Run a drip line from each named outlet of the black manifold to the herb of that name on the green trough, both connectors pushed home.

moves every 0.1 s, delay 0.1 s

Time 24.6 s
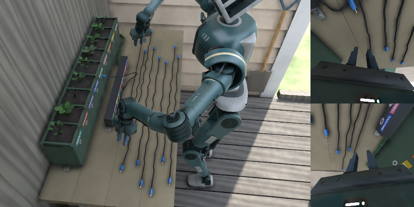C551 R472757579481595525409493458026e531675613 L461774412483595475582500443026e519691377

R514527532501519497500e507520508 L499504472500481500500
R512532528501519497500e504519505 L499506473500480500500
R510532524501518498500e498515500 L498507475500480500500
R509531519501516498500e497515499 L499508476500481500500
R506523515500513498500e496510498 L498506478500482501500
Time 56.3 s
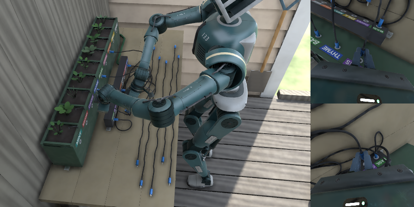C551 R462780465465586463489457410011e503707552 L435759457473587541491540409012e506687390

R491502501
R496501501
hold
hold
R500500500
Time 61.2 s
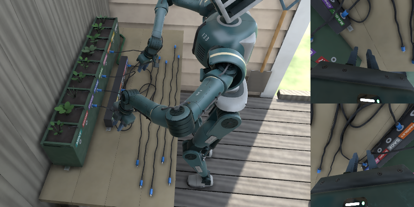C551 R478771537464593509426477437026e517692600 L456762425464593494564520426027e521682376

R516502559504518495500e528494529 L520515474497481496500
R516502558503518495500e531497528 L520515474497481496500
R516502558503518495500e531497525 L519515474497481496500
R516503559502518495500e533495524 L519515475498480496500
R516503557502518495500e533498521 L518514476498481496500
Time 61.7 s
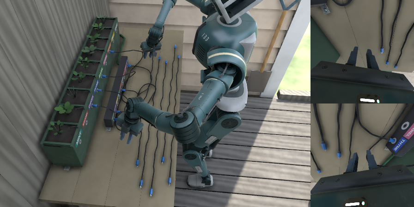C551 R486772568477594524408487464026e533690615 L466770412475594478587512452027e525686373

R515504555502518495500e531500518 L517513477498481495500
R514507553502518494500e525501513 L516513478499481495500
R512509547501517495500 L514512480499482495500
R510510539501514496500 L512510482499485496500
R508509528500511497500 L509508487499489497500
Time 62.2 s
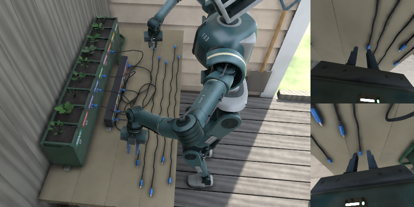C551 R493775596495595530400496494026e547689624 L475777400492595470599503483027e527688372

R504506518500507498500 L506505492500493498500
R501503508500503499500 L503502496500496499500
R500501503
L500500500
hold
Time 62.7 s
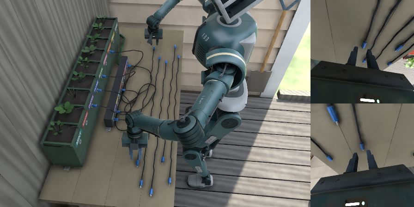C551 R495778605501595531400500505026e550690625 L478779396499595469600500496027e528689371

hold
hold
R500503499500501500497 L501503500500501500497
R499507498 L501507500500502500497
R498513497500502500500 L502513500500503500500e501508500
R497517496e487505494 L503517499500503500500
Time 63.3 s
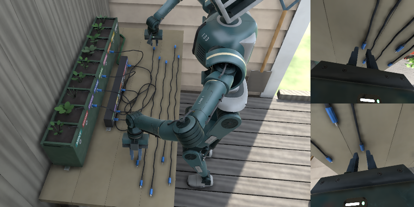C551 R495779604502595531400500506023e549691625 L478781396498595469600500494024e528689371

R498517497 L503518499500502500500
R499514498 L501514500
R501511500 L501510500
R500506500 L500505500
R500502500
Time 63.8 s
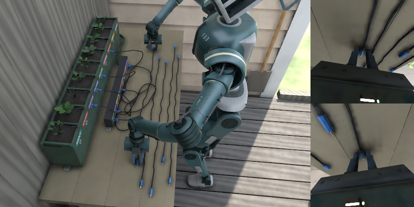C551 R494787603502595531400500508023e545693623 L479788396497595469600500491024e526692372

L500501500
R500500500500501500477 L499501500500500500477
hold
hold
hold
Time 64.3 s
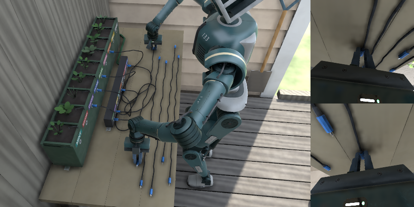C551 R494787603502595531400500508012e545694622 L479789396498595469600500491012e526692373

hold
R499500500
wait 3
R500497500500499500500 L500498500500501500500
R500493499 L500495500500502500500
R499486494500497500500 L498488500500504500500
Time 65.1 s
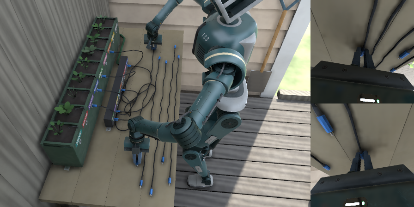C551 R494786603502595531400500508011e545693623 L479788396497595469600500490012e526692372

R498481487500494501500 L496482500500508499500
R496477475500489502500 L493478501500512498500
R495477464500485503500 L489477502500515498500
R494482454500482503500 L486479503499518498500
R493489448500480503500 L484480503499520498500
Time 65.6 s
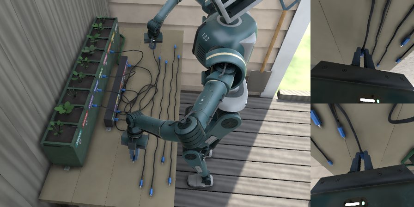C551 R493776591493595530401496490011e545690623 L475778396493595470596498471012e529689371

R493495446499480503500e472499484 L484481503499520498500
R493499444498480503500e469500480 L483480503499520498500
R493500443498480503500e468500478 L482481503498520498500
R493501443498479503500 L481483503498520498500
R490500444498479503500 L480486503498520498500
